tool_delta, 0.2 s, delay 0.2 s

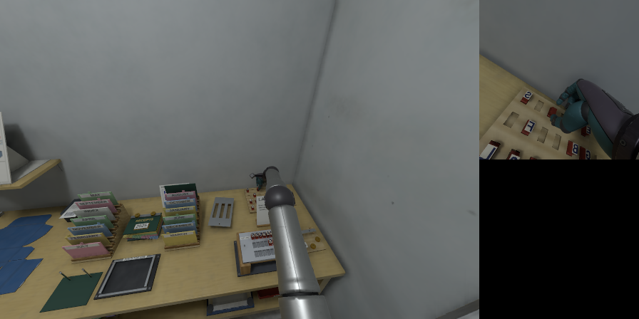R 127 737 814, -9 100 2, -16 -3 99, 13, tips 15 27 124, 15 67 125, 7 43 74, -10 40 66, -21 39 59. Base. Camera 785, 0 54 84, 100 0 0

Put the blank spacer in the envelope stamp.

R498499518500500500496t500503500i500496500m500500500r500500500l500500500 B500500500
